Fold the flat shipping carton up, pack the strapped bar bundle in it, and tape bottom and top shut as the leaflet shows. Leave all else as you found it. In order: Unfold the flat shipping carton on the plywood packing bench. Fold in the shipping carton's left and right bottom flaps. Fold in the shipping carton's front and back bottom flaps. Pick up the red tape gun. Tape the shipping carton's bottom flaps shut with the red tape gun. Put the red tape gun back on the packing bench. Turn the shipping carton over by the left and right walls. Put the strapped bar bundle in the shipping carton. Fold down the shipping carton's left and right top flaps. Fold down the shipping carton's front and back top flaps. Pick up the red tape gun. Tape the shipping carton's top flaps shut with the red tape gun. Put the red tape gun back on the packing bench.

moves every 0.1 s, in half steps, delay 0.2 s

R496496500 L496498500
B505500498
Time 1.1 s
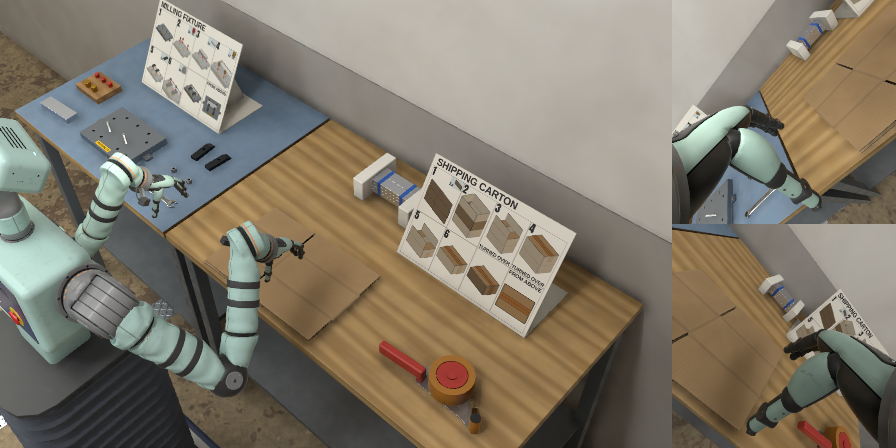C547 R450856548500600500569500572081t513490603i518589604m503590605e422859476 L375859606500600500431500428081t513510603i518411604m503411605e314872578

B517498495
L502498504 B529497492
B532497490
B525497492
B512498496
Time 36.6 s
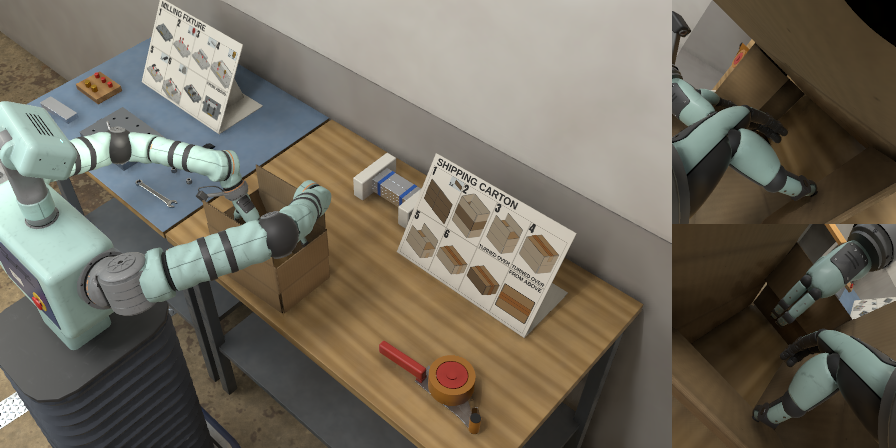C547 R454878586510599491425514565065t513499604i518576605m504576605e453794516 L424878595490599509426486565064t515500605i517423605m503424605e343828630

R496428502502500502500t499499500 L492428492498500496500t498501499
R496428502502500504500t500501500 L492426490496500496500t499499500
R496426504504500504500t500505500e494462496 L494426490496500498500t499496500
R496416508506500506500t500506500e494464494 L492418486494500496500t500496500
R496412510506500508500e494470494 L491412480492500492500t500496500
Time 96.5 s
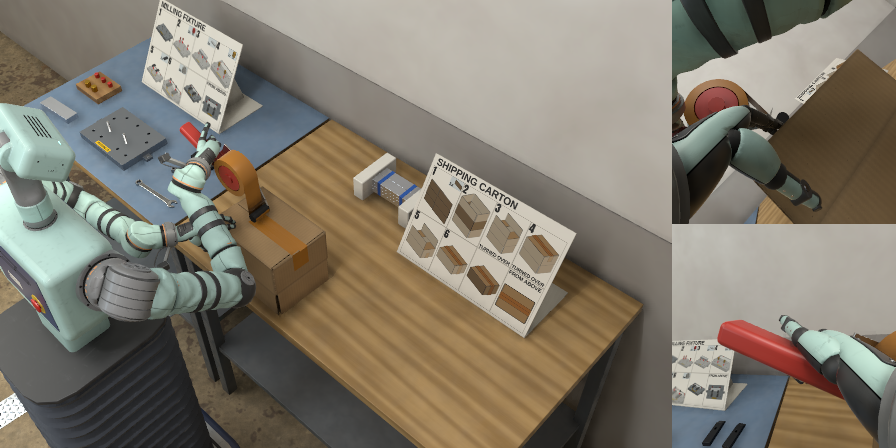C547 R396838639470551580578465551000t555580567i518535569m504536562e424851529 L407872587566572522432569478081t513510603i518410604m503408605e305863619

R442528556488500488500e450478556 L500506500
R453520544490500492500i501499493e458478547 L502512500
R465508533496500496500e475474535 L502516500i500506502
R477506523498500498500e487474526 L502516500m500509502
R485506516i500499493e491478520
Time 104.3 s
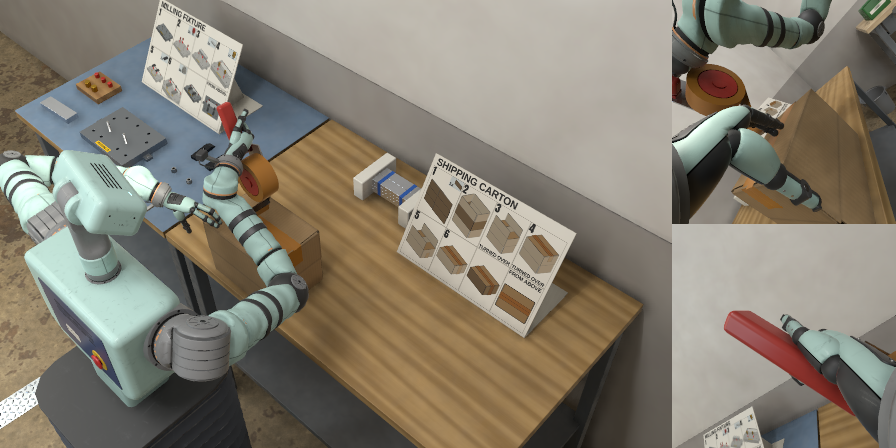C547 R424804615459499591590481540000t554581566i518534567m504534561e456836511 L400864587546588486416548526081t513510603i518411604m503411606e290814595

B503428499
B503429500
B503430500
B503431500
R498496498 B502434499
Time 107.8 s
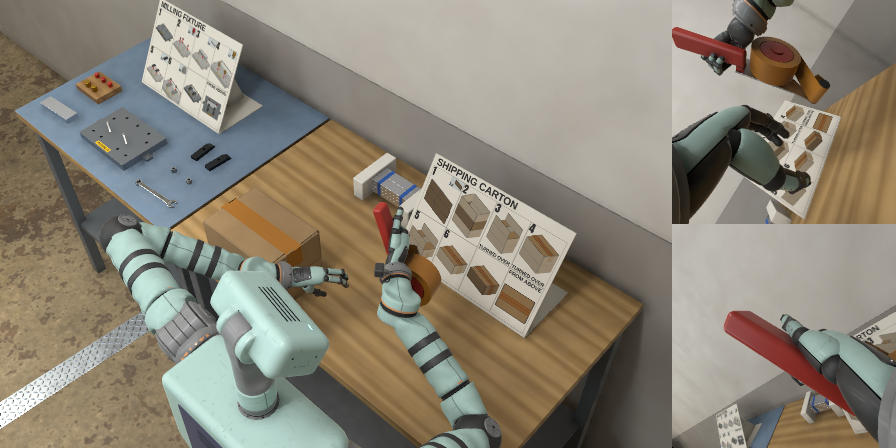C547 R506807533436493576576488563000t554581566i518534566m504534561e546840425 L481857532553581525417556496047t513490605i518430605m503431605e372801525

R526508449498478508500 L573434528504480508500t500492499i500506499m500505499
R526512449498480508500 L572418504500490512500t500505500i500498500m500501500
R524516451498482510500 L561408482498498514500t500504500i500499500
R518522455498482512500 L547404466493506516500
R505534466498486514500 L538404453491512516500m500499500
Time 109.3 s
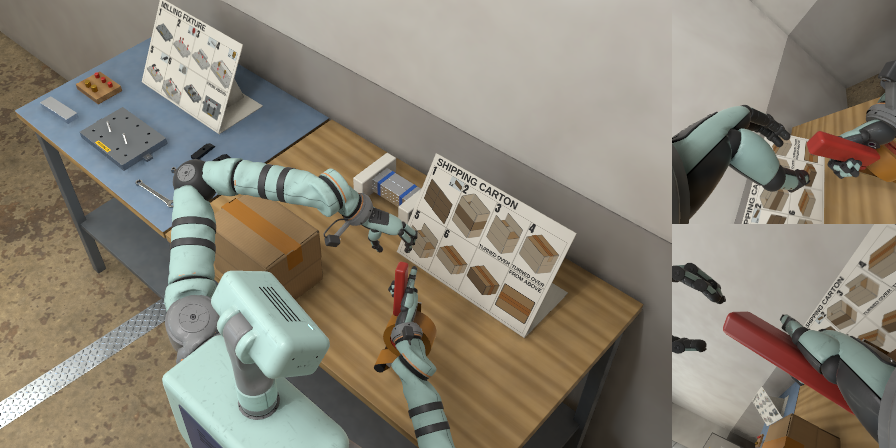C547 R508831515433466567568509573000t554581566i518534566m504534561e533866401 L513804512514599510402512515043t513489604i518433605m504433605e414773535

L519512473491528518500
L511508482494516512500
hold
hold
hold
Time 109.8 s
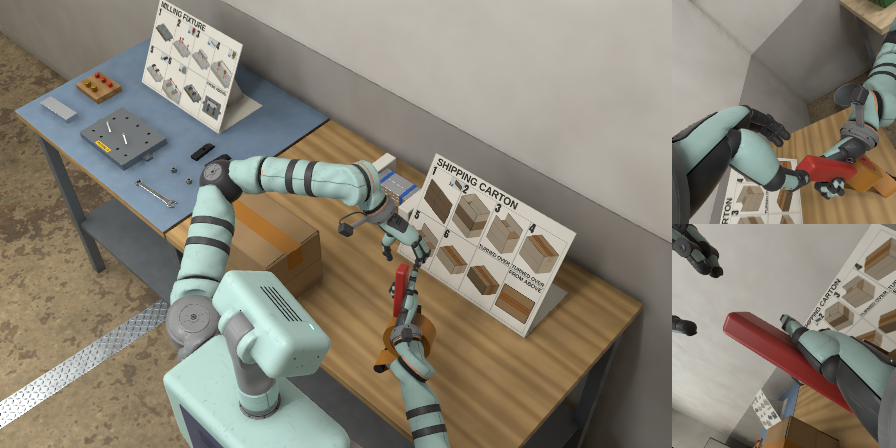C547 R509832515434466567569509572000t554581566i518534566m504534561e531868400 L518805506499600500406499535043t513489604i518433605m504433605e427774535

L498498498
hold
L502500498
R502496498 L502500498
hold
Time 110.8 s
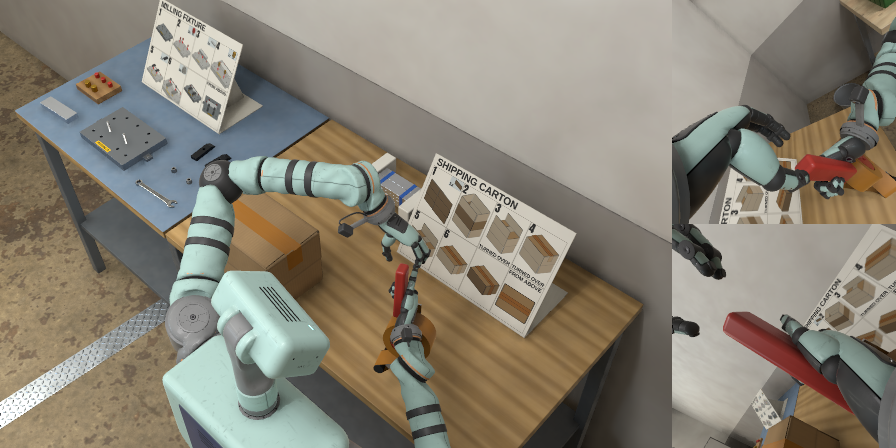C547 R509831515434466567569509572000t554581566i518534566m504534561e531868400 L517806506500600500406500535043t513489604i518433605m504433605e427774535

L496546500t500498500i500502500m500502500
L498532496t500495500i500505500m500504500
L500520494
L500508496t500499500i500501500m500500501
Lt500490499i500507499m500503500
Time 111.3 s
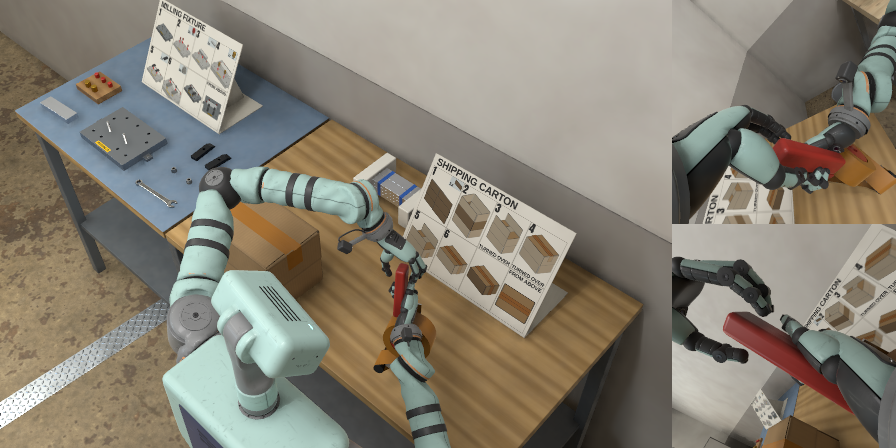C547 R509831515434466567569509572000t554581566i518534566m504534561e531868400 L517820507500600500406500535036t513485604i518437605m504436605e426781537

Lt500499500i500501500m500502500
Lt500495499i500504499
Lt501487497i500510498m500506499
Lt500497500i500504500m500504500
Lt499499501i500500501m500504500
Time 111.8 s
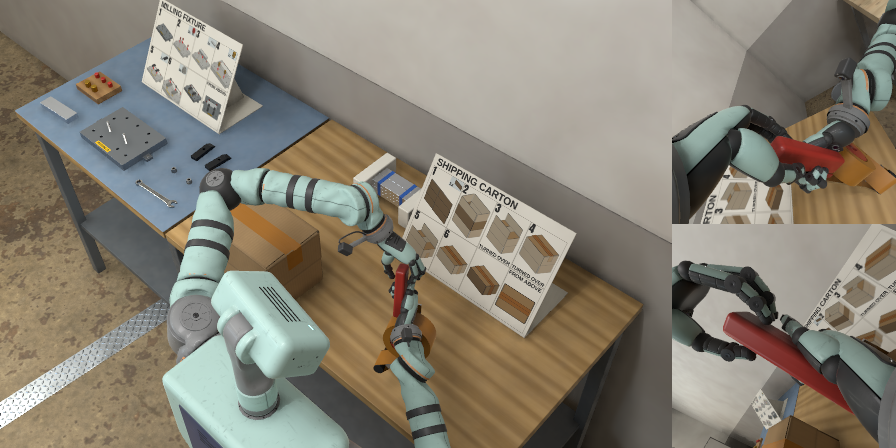C547 R509831515434466567569509572000t554581566i518534566m504534561e531868400 L517820507500600500406500535027t513479604i518441605m504439605e426782537

Lt499506501i500497501m500504501
Li500497500m500504500
Lt500499500i500501500m499500500
Lt501486496i500510497m500503498
Lt503474492i499518495m500507497
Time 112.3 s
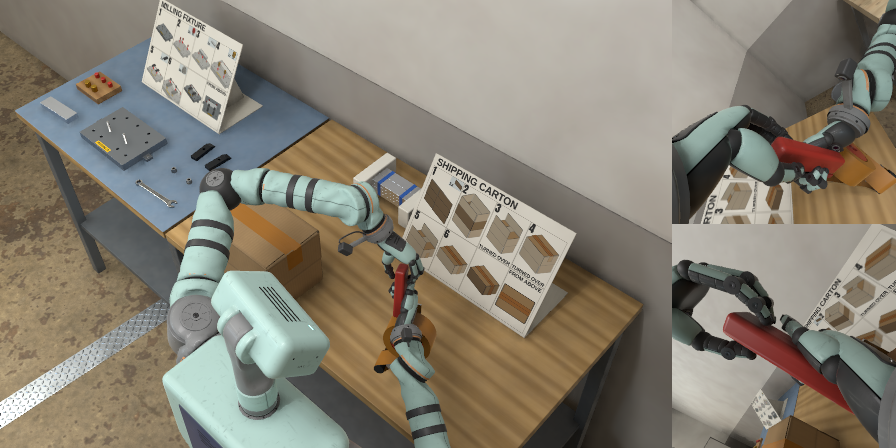C547 R509831515434466567569509572000t554581566i518534566m504534561e531868400 L517820507500600500406500535024t512480604i518441605m504444606e426782537

Lt504470487i499520492m501510496
Li499519493
Lm500511496
Li499519493
Lt503473488
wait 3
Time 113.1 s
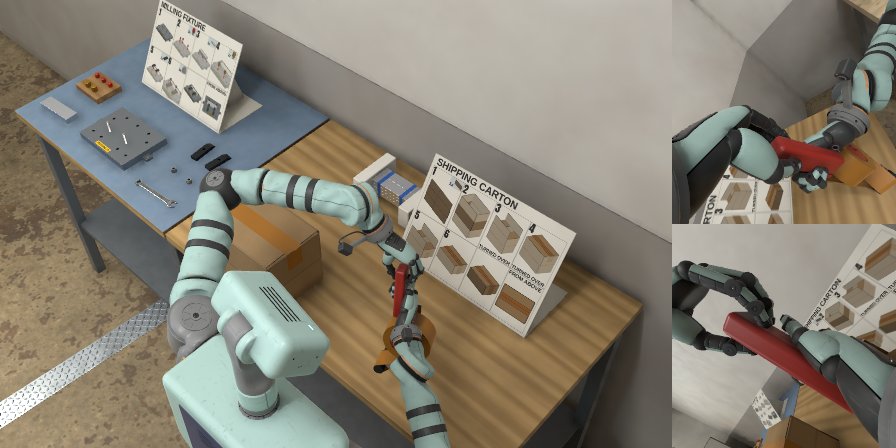C547 R509831515434466567569509572000t554581566i518534566m504534561e531868400 L517820507500600500406500535016t512474604i516446605m503445605e426782537

L498496496
hold
L498494496
hold
L498496496
hold
R500498498500500502500i501500497m501501497
Ri501509510m501508514
Ri501526520m500527529
R498496496i503531519m500534530
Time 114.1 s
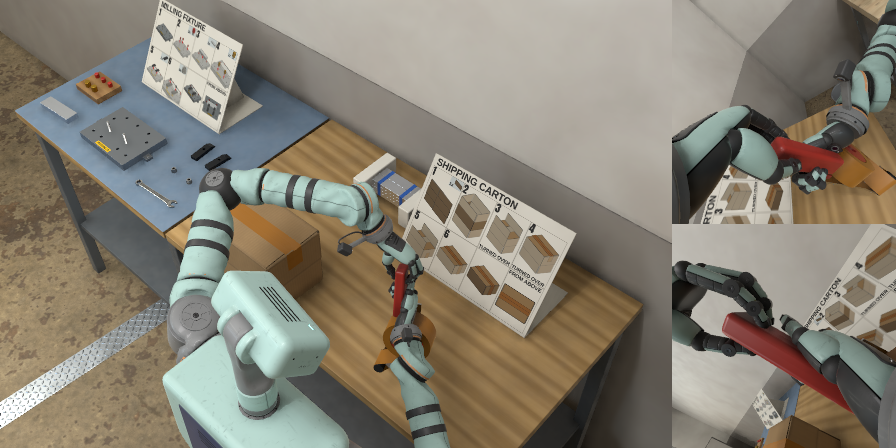C547 R509831515434465567568509572000t555580566i518534567m504534562e531868400 L517820507500600500406500535016t512474604i516445605m503445605e426782537

R498496496i502527512m499530519
Ri499514504 Li501520492m501510496
Ri499506501m500507501
hold
R506498494
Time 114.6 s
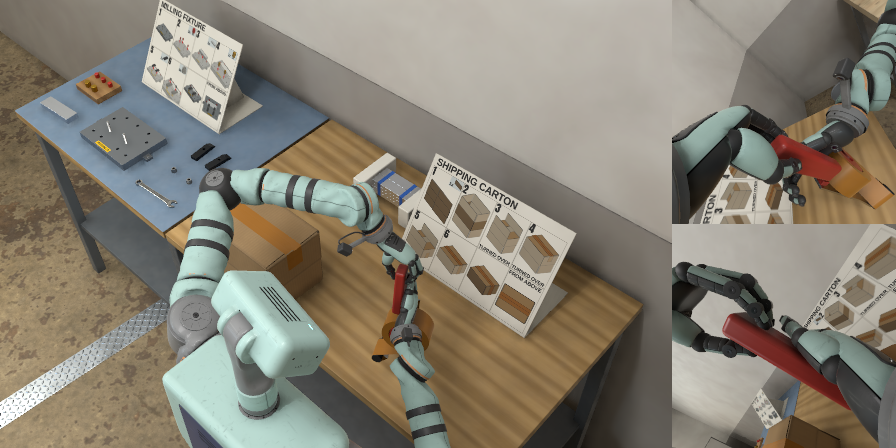C547 R509831515434466567569509572000t554580567i519567588m504569593e531868400 L516821507500600500406499535016t512474604i517445605m503445605e426782537

R520498493
R542496487
R569498478
R587498473
R599496471
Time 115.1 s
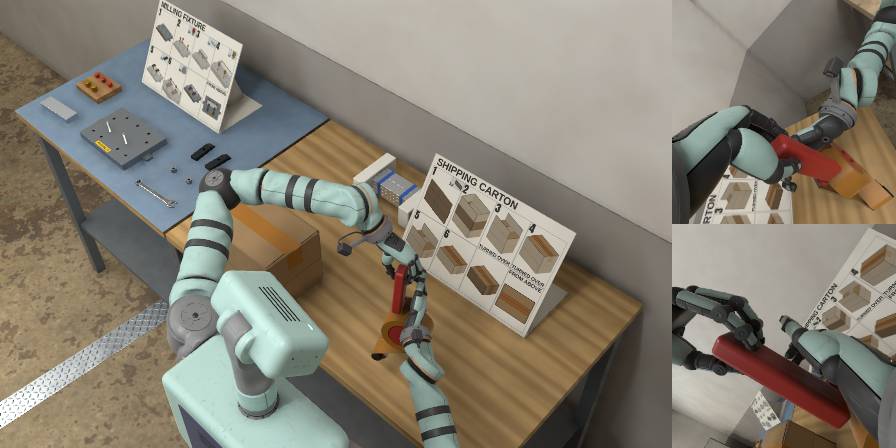C547 R516831513434466567569509572000t554580567i519568588m504571593e535866398 L516820507500600500406500535016t512474604i518445605m503445605e426782537

R599498467504498492500 L500494494500496500500e500492498
R593498463509496478500 L498492492500490500500e500484496
R583498459511494468500 L503492484500480500500
R573502456511494466500 L513492476500470498500
R566506454511494466500e533462471 L527494467500464498500
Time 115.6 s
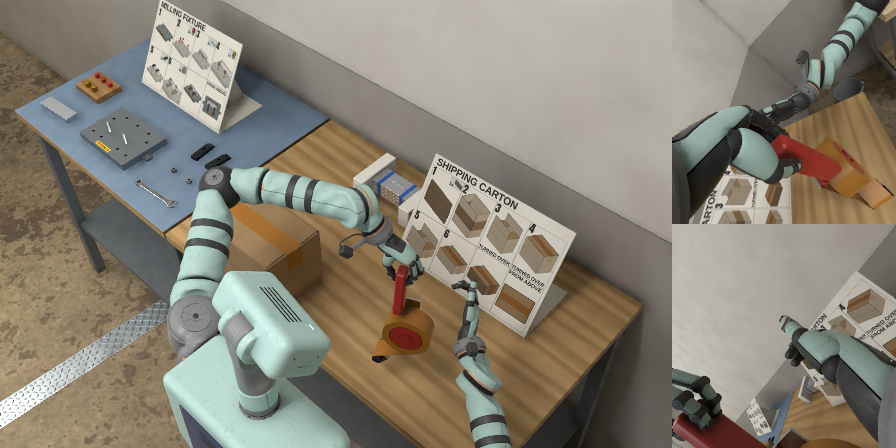C547 R542832504429471564568499574000t554580567i519568588m504571593e554854388 L517820506499600500405499530016t512474604i518446605m503445605e426780537

R558508450511494466500e523470475 L543494459500464500500
R552512448511494466500e519474475 L558496454500464500500
R548514446511492466500e515478478 L568502450502464498500
R542516445509492466500 L576510450502464498500
R534516445509492466500 L580512453500464498500
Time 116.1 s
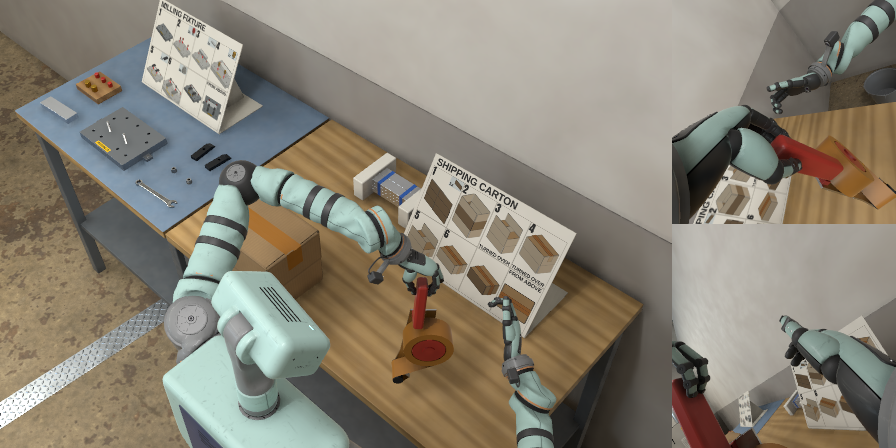C547 R558836491419489558558470576000t554580567i519568588m504571593e563843379 L528821496499600500400499496016t512474604i518446605m503445605e438772532

R530516443511492466500 L579516457500464498500
R526516441511492464500 L579520461500464498500
R520518441511492464500 L577520467502464496500
R518520443511492466500 L571518472502466496500
R516520442511492466500 L559516476500468496500
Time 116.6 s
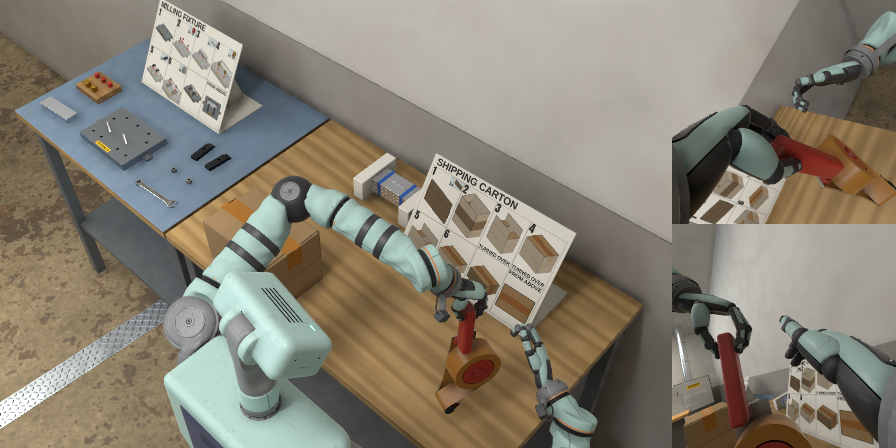C547 R568842475416512552539447575000t554580567i519568588m504571593e565839372 L551826484498600500407498463016t512474604i518446605m503445605e464769516

R514520440511492466500 L551514480500470498500
R512520440511492466500 L541510483500470498500
R510518440511492466500 L532506487502470498500
R510518440511492466500 L524506493502472498500
R510520442511492466500 L514506494500472498500
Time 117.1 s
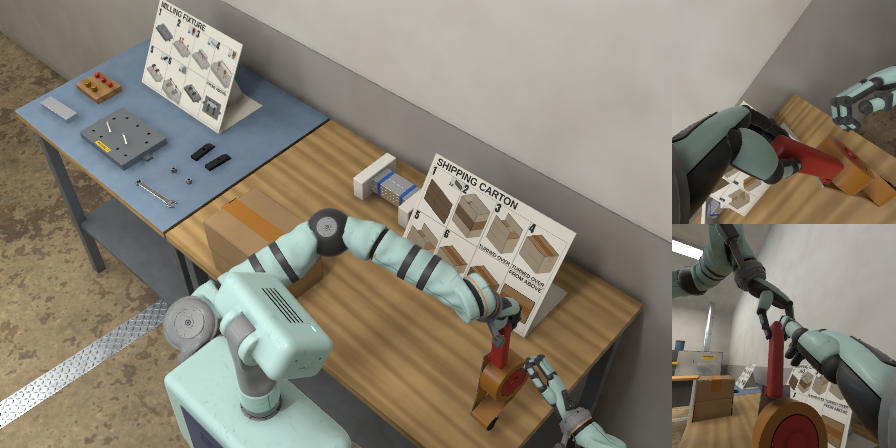C547 R574849458420533549514431571000t554580567i519568588m504571593e566835365 L567832478499600500422499437016t512474604i518446605m503445605e481773498

R510520444511492464500 L506512498500474498500
R510518444511492464500 L498520502500480498500
R510518444511490466500 L488522506500488498500
R512518444511490466500 L480520513
R507512458507494474500 L480512513
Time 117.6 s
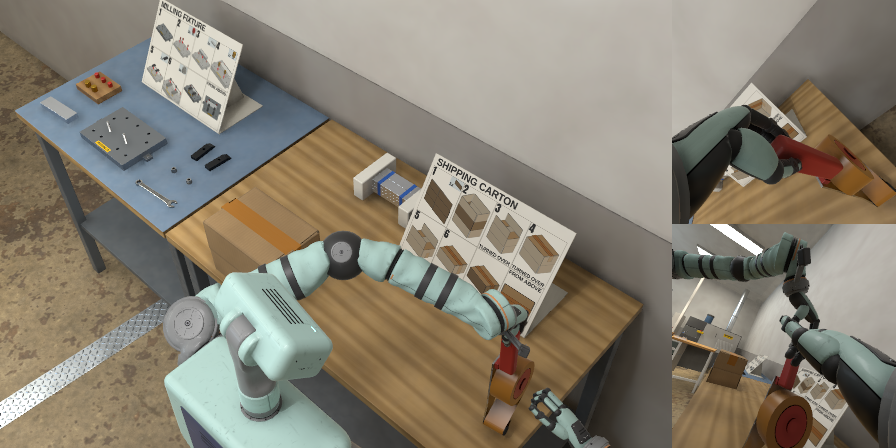C547 R578856442430553549486423563000t554580567i519568588m504571593e566832358 L570837477499600500439500421016t512474604i518446605m503445605e487778487

R501504482502498488500
hold
L496494500
hold
hold
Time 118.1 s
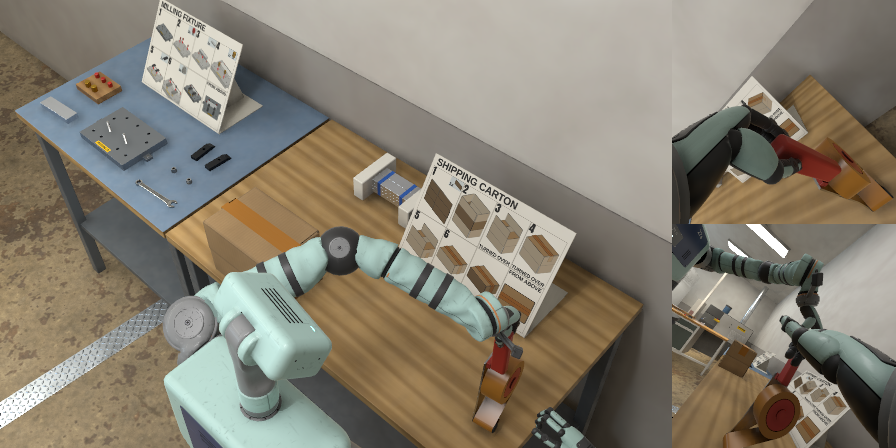C547 R580859435437561549472424559000t554580567i519568588m504571593e566829354 L568840479499600500439500420016t512474604i518446605m503445605e486778490

hold
R492496502 L492492502
R490494502
L494492502
R496496500
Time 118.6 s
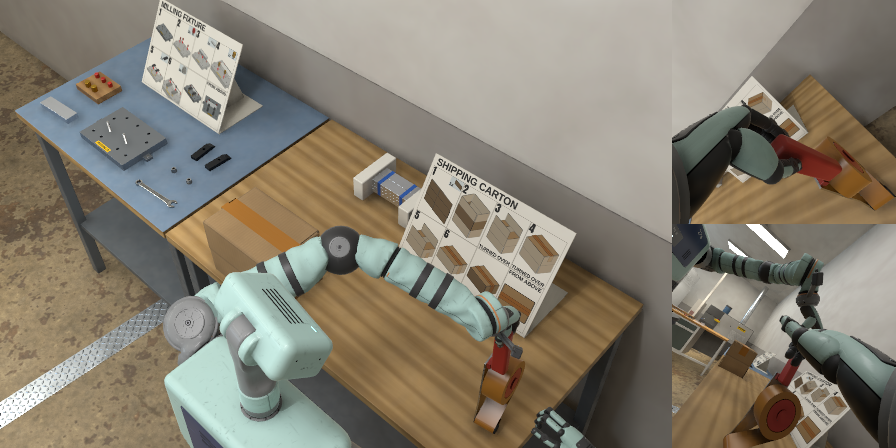C547 R580859435437561549472424559000t554580567i519568588m504571593e566829354 L567840480499600500439500420016t512474604i518446605m503445605e486778490

hold
hold
R500502486504498490500 L475496515
R509510464509494476500 L443500538
R514512452509492468500 L422506553
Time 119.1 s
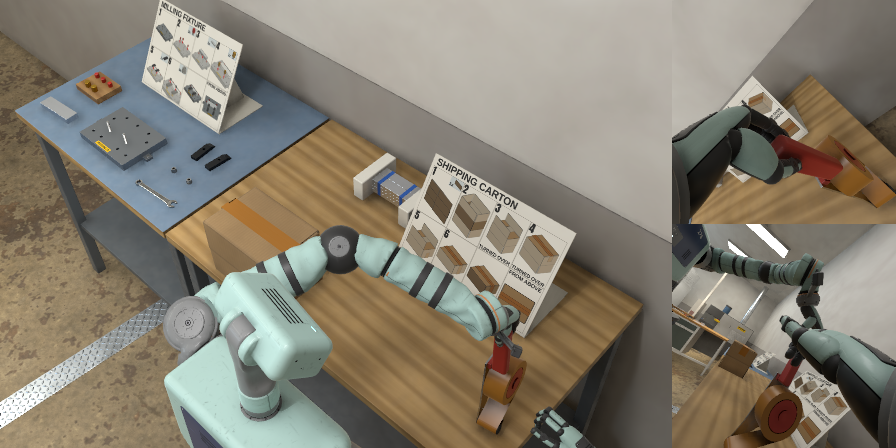C547 R580860434437561549471424558000t554580567i519568588m504571593e566829354 L567840480499600500439500420016t512474604i518446605m503445605e485778491

R516512452509492468500 L416512557
R511506466507494478500 L418522555e452482556
R505500484502498490500 L420530551e454490551
R500498496 L422540549
L424548548t503476489i499522490m501513494
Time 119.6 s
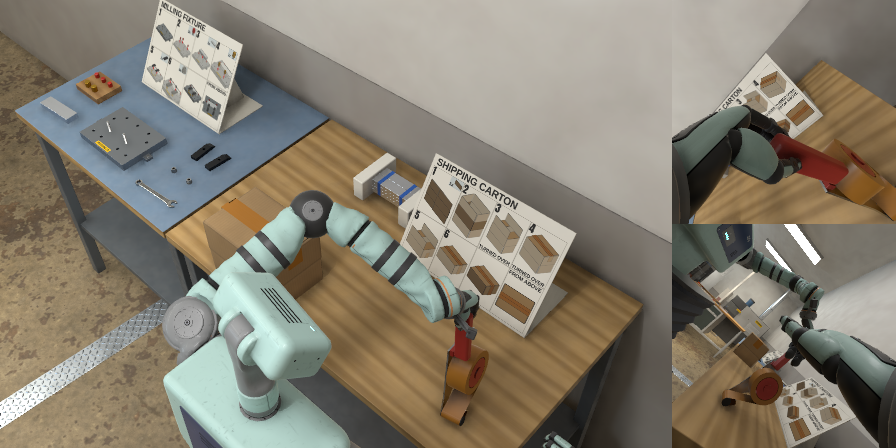C547 R585863424450570551451429550000t554580567i519568588m504571593e565826351 L547844495500600500439500421016t513473603i518445605m503444606e473771508

R496498502500500500500 L427564542t503479491i499524490
L431566540
L435566538
L439570534
L443576530
